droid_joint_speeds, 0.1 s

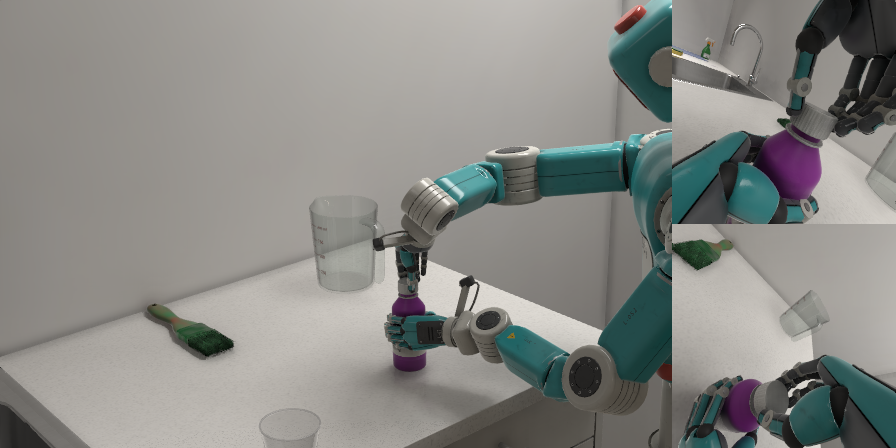R joints 85 14 -83 76 51 -116 123, 408 -87 136, 0 0 -100, 34 -94 0, 23, tips 9 14 82, 12 47 83, 3 46 82, -8 40 80, -18 41 72. L joints 30 6 -55 81 -39 -27 148, 412 -95 75, 41 -89 -20, -91 -42 0, 36, tips 10 -5 82, 14 -51 83, 2 -52 83, -8 -55 80, -19 -56 72. Torso joints 453. Camera 310 1392 769, 13 -93 -34, -99 -12 -4

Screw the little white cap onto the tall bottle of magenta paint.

[0.00, 0.00, -0.01, 0.05, -0.01, 0.03, -0.04, 0.88, -0.030, -0.140, 0.070, 0.000, 0.090, 0.040, 0.000, 0.050, 0.010, 0.000, 0.000, 0.000, 0.000, 0.000, 0.000, 0.00, 0.00, 0.00, 0.00, 0.00, 0.00, 0.00, 0.67, 0.000, 0.000, 0.000, 0.000, 0.000, 0.000, 0.000, 0.000, 0.000, 0.000, 0.000, 0.000, 0.000, 0.000, 0.000, 0.000]
